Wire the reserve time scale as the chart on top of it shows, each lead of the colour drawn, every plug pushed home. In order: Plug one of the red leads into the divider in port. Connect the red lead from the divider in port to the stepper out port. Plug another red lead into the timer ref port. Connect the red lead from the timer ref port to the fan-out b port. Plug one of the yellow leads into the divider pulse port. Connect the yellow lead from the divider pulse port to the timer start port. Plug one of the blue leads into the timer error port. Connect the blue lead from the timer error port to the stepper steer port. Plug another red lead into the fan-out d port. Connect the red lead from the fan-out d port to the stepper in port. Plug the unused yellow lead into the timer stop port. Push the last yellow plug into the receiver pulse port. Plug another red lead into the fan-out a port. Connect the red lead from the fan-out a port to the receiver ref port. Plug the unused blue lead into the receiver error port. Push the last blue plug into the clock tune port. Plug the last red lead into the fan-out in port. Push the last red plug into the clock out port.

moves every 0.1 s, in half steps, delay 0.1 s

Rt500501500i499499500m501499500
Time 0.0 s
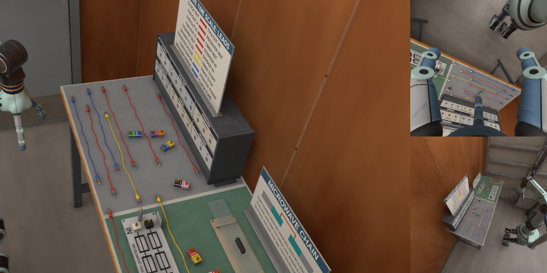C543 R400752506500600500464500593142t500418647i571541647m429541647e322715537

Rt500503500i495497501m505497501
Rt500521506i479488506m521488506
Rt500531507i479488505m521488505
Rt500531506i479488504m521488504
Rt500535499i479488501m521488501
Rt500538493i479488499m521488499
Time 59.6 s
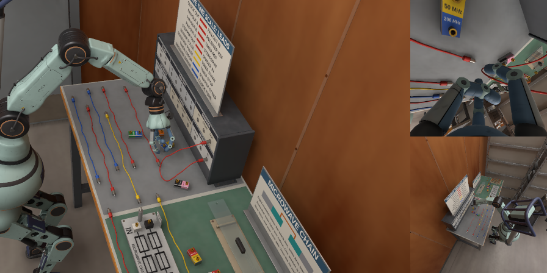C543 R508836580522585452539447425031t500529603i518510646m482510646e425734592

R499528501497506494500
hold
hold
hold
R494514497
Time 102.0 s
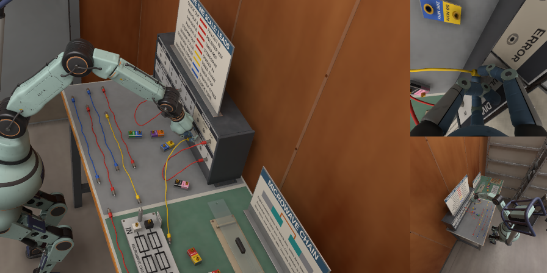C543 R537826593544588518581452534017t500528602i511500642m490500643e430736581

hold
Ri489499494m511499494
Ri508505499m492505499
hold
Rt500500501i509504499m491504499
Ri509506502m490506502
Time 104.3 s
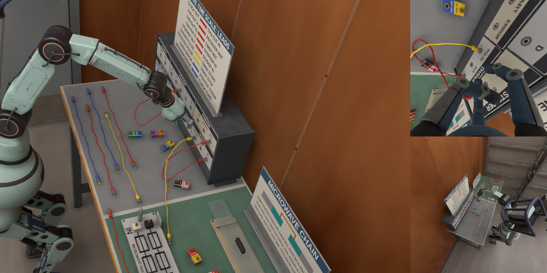C543 R527801585552583518576445534031t500529602i518510647m481510646e412724578

R495466402496512496500
R499476398494514494500
R500480397494514494500
R500484397496512496500
R500490397496512496500
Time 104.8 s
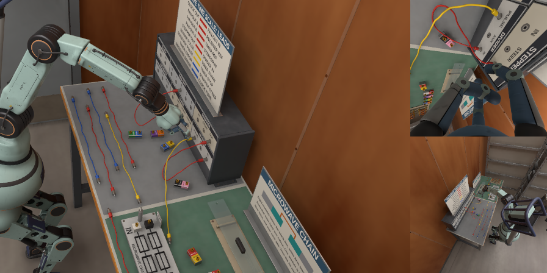C543 R526791558559580510576441528031t500529602i518510647m481510646e407722574

R503494397496512496500
R502498395497512497500
R500502394496512499500
R499508395496512499500
R496516398497512500500
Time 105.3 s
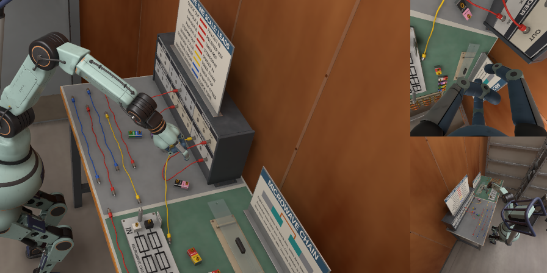C543 R526790529561579501577440521031t500529602i518510647m481510646e411724566

R495524400497510500500
R493536401499510501500
R491548407500508503500
R487560417503506506500
R484570425504506507500
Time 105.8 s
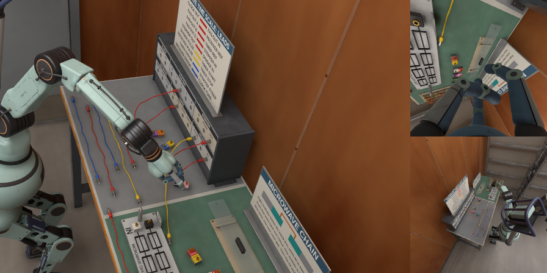C543 R524798502560580495579441515031t500529602i518510647m481510646e418729555

R484580434504506507500
R484586442506504508500
R487590453507500507500
R490594462507500507500
R491596469507498507500
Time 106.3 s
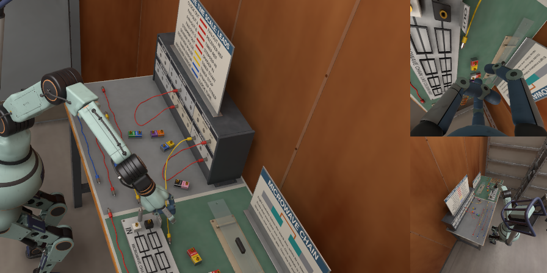C543 R519820485554584498584446509031t500529602i518510647m481510646e425739542

R496590479509498506500
R497576489507498504500
R499554496503498503500
R499528499
hold
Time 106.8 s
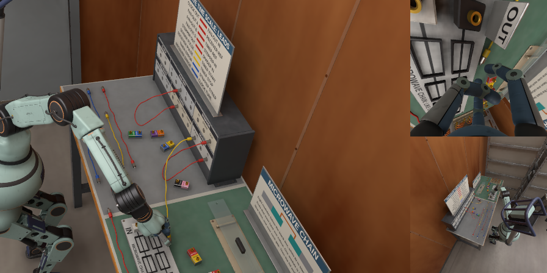C543 R518842480550587505586450508031t500529602i518510647m481510646e432750533

hold
hold
R494512500
R490522499
R491524497
R499520499
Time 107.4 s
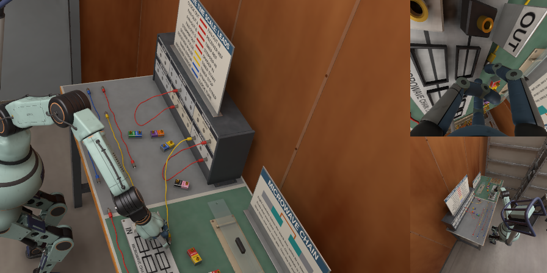C543 R517845479550587504586450508031t500529602i518510647m481510646e432751532

R506516500
R510516501m500500501
R514516503i499498500m500500502
R517516503i499498501m499501503
R517516503i500498502m499501504
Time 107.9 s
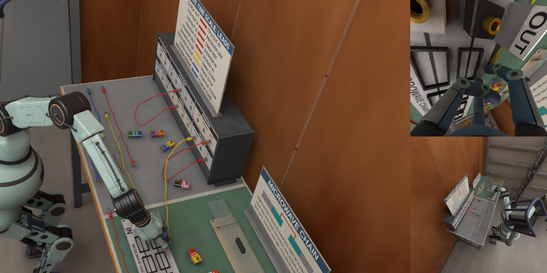C543 R517846479551586504586449508030t500529602i518511646m483510645e433752532

R517516503i502499503m497501504
R517516503i502500501m493501504
R517516506i501502500m487500504
R520518505i501502498m482501504
R524522504i501503498m479502504
